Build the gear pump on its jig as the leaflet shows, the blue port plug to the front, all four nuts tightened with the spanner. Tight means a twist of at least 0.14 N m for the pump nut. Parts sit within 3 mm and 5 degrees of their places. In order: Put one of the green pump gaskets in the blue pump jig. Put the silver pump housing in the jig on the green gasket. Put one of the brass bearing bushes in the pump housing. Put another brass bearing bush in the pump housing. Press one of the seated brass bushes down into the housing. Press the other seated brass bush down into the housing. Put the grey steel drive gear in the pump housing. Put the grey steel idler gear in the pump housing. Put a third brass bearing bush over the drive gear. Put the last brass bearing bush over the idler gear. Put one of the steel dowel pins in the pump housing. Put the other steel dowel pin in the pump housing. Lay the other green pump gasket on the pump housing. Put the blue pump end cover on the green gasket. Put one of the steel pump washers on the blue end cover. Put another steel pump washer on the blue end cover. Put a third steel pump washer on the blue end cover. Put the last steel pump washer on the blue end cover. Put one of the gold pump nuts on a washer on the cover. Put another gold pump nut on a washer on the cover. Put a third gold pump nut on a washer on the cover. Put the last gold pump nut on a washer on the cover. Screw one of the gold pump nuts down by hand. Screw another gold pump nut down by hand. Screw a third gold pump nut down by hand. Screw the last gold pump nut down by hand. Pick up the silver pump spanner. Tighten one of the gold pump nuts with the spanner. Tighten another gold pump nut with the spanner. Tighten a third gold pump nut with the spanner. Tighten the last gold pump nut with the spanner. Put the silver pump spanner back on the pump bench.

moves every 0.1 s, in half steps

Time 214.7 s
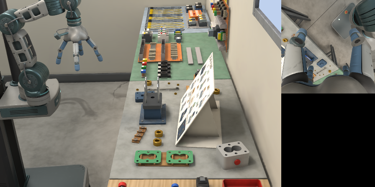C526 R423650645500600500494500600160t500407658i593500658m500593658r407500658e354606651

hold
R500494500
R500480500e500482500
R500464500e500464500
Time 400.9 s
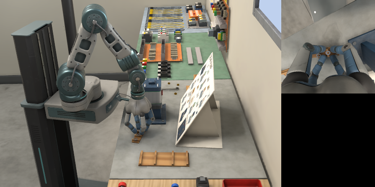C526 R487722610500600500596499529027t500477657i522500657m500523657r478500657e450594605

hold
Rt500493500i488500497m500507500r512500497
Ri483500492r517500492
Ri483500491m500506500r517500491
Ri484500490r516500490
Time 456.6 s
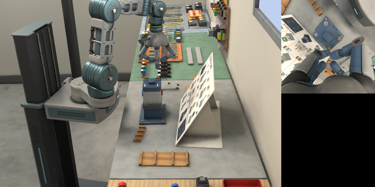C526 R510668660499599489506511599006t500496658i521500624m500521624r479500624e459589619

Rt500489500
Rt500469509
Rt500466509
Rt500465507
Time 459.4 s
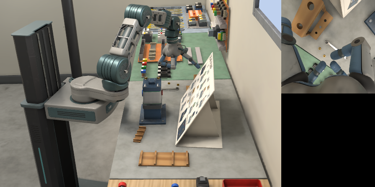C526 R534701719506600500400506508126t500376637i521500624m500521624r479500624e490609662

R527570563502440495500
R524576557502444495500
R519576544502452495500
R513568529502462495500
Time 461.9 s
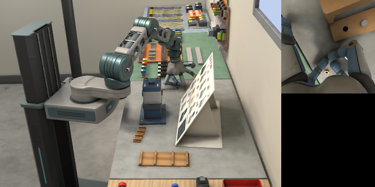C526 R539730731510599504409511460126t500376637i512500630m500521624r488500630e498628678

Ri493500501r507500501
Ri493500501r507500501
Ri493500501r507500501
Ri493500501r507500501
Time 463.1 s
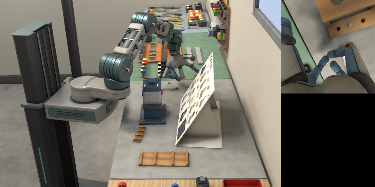C526 R538717728510599505408511461126t500376637i510500641m500521624r491500641e496621674

R477418431500510500500i493500501r507500500
R472424414500514500500i491500497r509500497
R469430407499516503500i490500495r510500495
R467434403499516503500
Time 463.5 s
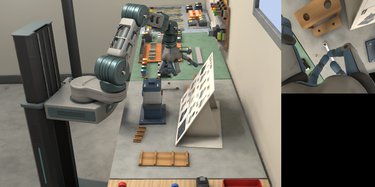C526 R532701710510599504405511471126t500376637i510500645m500521624r492500644e488607657

R466438399498516501500e448454414
R465442398498516501500
R464446396499518503500
R466448395499518503500
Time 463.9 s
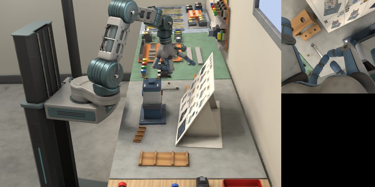C526 R525689688511599503402511483126t500376637i510500645m500521624r492500645e476597638

R464450396498518501500
R463452394498516501500
R464456391499516503500
R463460389499516503500
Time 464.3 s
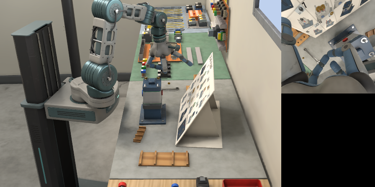C526 R517679665511599502401511495126t500376637i510500645m500521624r492500645e462590620

R464464391498516501500
R466470399498512501500
R468482411498510501500
R478498433498508501500
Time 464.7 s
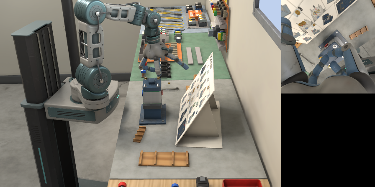C526 R510674645512599501401512504126t500376637i510500645m500521624r492500645e447588607

R486512456498506501500
R495524478
R499526492
R500516500
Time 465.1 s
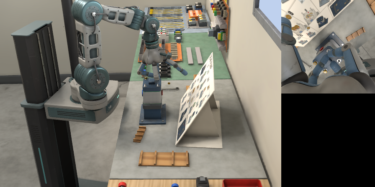C526 R509678641511599500401511506126t500376637i510500645m500521624r492500645e444588605

R500506500
hold
R500500500
hold
R500504500
R500510500
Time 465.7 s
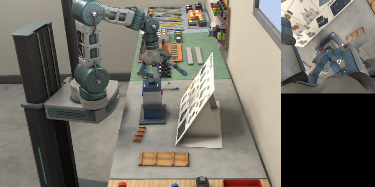C526 R509679641511599500401511506126t500376637i510500645m500521624r492500645e445588606

R501512502
R499510503
R499510503
R500512500
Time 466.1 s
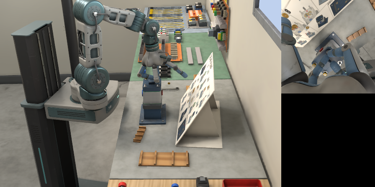C526 R509681641511599500401511506126t500376637i510500645m500521624r492500645e446588606

R499508498
hold
hold
Rt500531521i510500478r490500479
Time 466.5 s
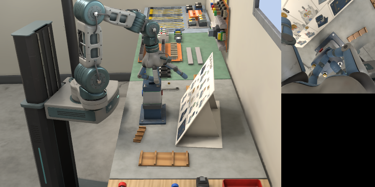C526 R509682641511599500401511505126t500376637i510500645m500521624r491500645e446588606

R500498500t500574531i515500472r485500472
R500490500t500610520r485500475
R500484500t500585503i506500494r493500494
R500474500t500548493i500500503r499500503
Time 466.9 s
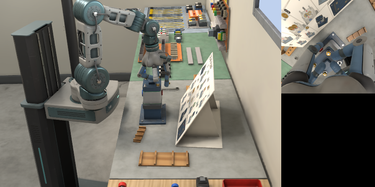C526 R509680641511599500401511506024t500478666i524500622m500521624r477500622e445588606

R500464500t500516495
R500458500501500502500t500506497r502500502
R500456500t500508496i499500501
R500464500
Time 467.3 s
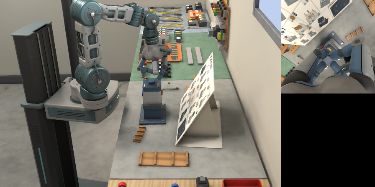C526 R509672641511599500401511506006t500495659i521500624m500521624r479500624e443587604

R500474500498500501500
R500486500
hold
hold
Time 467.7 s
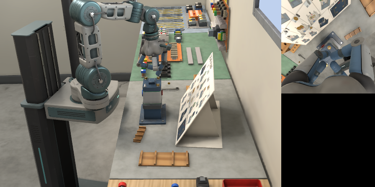C526 R509668641511599499401511505002t500500657i521500624m500521624r479500624e443587604

Rt500491501
Rt500489501
Rt500489500
Rt500468509
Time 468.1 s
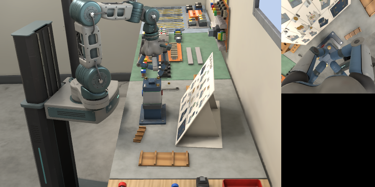C526 R509668641511599499401511506014t500488658i521500624m500521624r479500624e443587604

Rt500466509
Rt500465507
Rt500464500
Rt500464497
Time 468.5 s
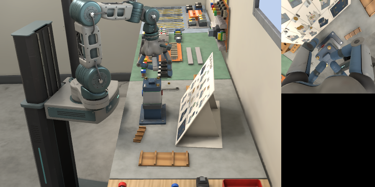C526 R509668641511599499401511506062t500440667i521500624m500521624r479500624e443587604

Rt500465493
Rt500470491
Rt500475489
Rt500478489
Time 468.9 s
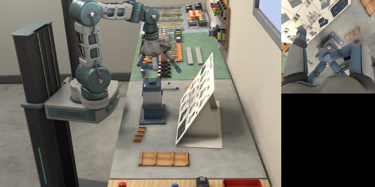C526 R509668641511599499401511506100t500401656i521500624m500521624r479500624e443587604

R501500502t500481488
R504502514500502500500t500481487
R506506530500504500500t500485488
R510518554500508500500t500488489
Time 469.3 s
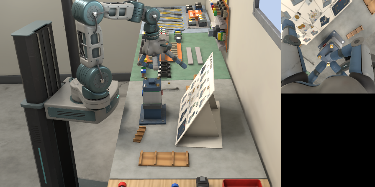C526 R510669645511599499401511508123t500379641i521500624m500521624r479500624e445587605

R514532574500514500500e548506545
R517544591497518499500
R518550599497520499500
R521554604499522498500
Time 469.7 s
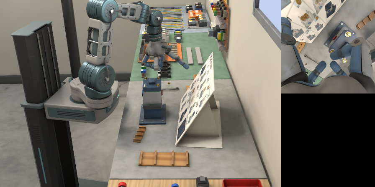C526 R514679665510599496403511521126t500375637i521500624m500521624r479500624e457589617

R520556602498524496500
R518554599500526496500
R518556599500526496500
R518556599500526496500
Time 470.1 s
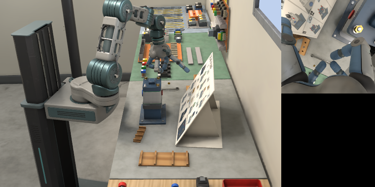C526 R518691686511599492409514539126t500375637i521500624m500521624r479500624e470595636

R518556599498526496500e542550593
R520558598498526496500
R519560596500526496500
R520558598499526494500
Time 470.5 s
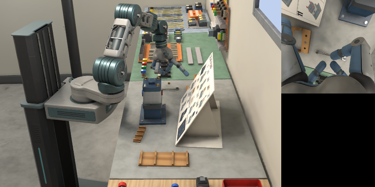C526 R522704707512599488419516557126t500375637i521500624m500521624r479500624e480606657

R518558599499524494500
R518560597500522496500
R519560590500520496500
R518554577500516496500
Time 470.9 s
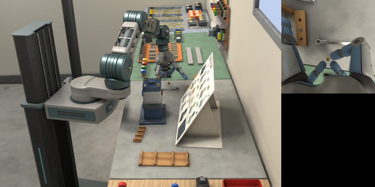C526 R526716727513598485430520569126t500375637i521500624m500521624r479500624e487619678

R512544564500512496500
R507534543503508497500
R507524525503504497500
R504512509502502499500
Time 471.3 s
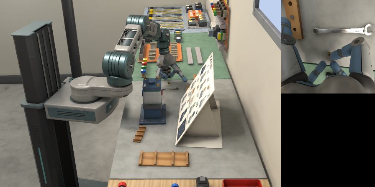C526 R527723736514598485434521573126t500375637i521500624m500521624r479500624e489627689

hold
R500498500
hold
hold
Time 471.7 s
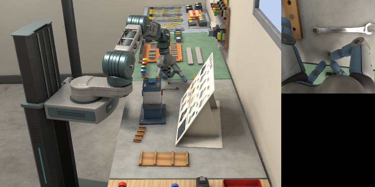C526 R527723736513598485435520573126t500375637i521500624m500521624r479500624e489628689

R500492500e498506496
R500484500e498502494
R500482500e497492497
R500486500
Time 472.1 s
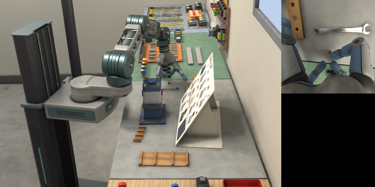C526 R527721736513598485434520573126t500375637i521500624m500521624r479500624e489627688

R500492500
hold
hold
hold
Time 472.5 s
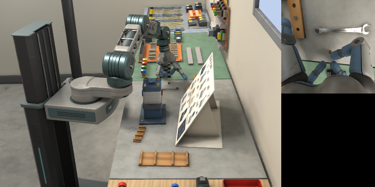C526 R527720736513598485434520573126t500375637i521500624m500521624r479500624e489627688

Rt500516513
Rt500557530
Rt500598526
Rt500603506
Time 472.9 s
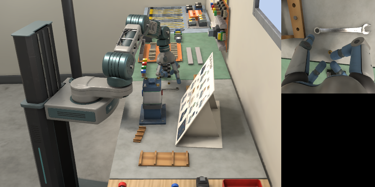C526 R527720736513598485434520573052t500450668i521500624m500521624r479500624e489627688

Rt500566493
Rt500529492
Rt500510496
Rt500506498
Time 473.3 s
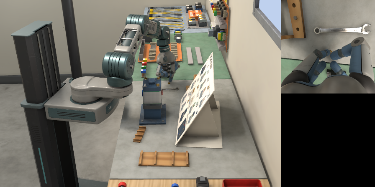C526 R527720736513598485434520573004t500498659i521500624m500521624r479500624e489627688

hold
hold
R500496500504498505500
R500492500508496509500
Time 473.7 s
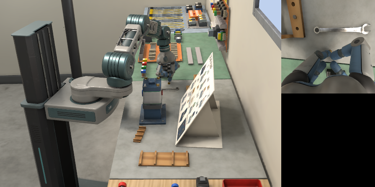C526 R527719736511598487433517572001t500500658i521500624m500521624r479500624e489626687

R500488500511496511500
R500490500513496510500
R500492500511494511500
R499492498511496511500
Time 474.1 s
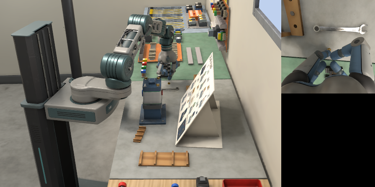C526 R527717737504600495430507571001t500500658i521500624m500521624r479500624e492625682

R500492500510496509500
R500492500508496508500
hold
hold
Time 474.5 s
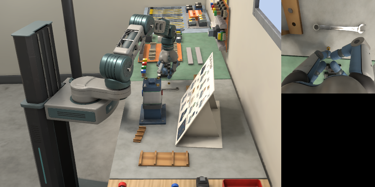C526 R527716737500600500428501570001t500500658i521500624m500521624r479500624e494624678

hold
R500516500
R500532500501500502500
R500534500
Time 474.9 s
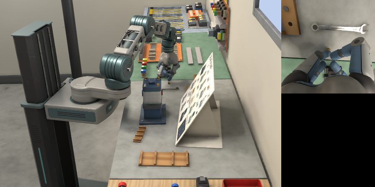C526 R527720737500600500428500570001t500500658i521500624m500521624r479500624e494626679

R500526500
R498514501
R498506496t500499500
R499504483
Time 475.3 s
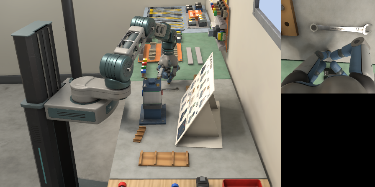C526 R527722736500600500428500570000t500503656i521500624m500521624r479500624e495627679

R497504468t500497501
R498502460t500496502
R497500462t500496502e494492470
R499490477t500496502e492492475
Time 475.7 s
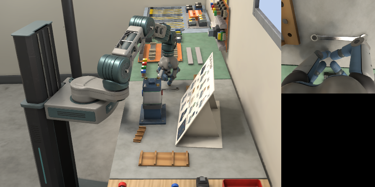C526 R526722729500600500428500570001t500500657i521500624m500521624r479500624e494625674

R501476491t500496502
R500462500t500500501
R500454500t500501500
R499460498t500502499
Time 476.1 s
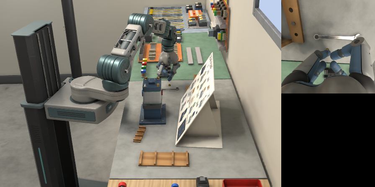C526 R526714729500600500428500570003t500499658i521500624m500521624r479500624e493621672

R500472500
R500486500
R500496500
hold
hold
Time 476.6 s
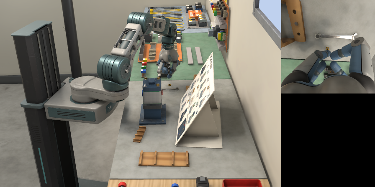C526 R526712729500600500428500570002t500500657i521500624m500521624r479500624e492620671

Rt500489501
hold
Rt500485504
Rt500466510
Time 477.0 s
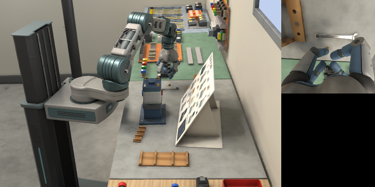C526 R526712729500600500428500570013t500489659i521500624m500521624r479500624e492620671

Rt500466508
Rt500465505
Rt500464499
Rt500464496
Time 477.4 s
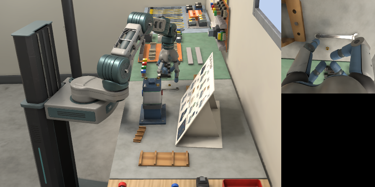C526 R526712729500600500428500570058t500444668i521500624m500521624r479500624e492620671

Rt500469493
Rt500474491
Rt500477490
Rt500476488
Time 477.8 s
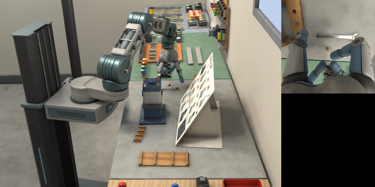C526 R526712729500600500428500570096t500406658i521500624m500521624r479500624e492620671

R500500500500502500500t500478486
R501506502500512500500t500482487
R501514502497524499500t500485487
R502522504496540500500t500489490
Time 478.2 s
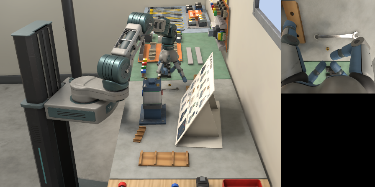C526 R526713729500600499435500576121t500381642i521500624m500521624r479500624e492621672

R502526504493556499500t500493494
R502528504492566497500
R501530506492570497500e506528524
R502528506492564497500
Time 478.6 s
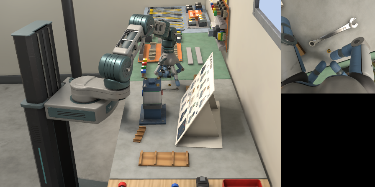C526 R527719730500600494476506597128t500374636i521500624m500521624r479500624e494625677

R502524504494552496500
R501518502496536495500
R501512502497524497500
R500506500
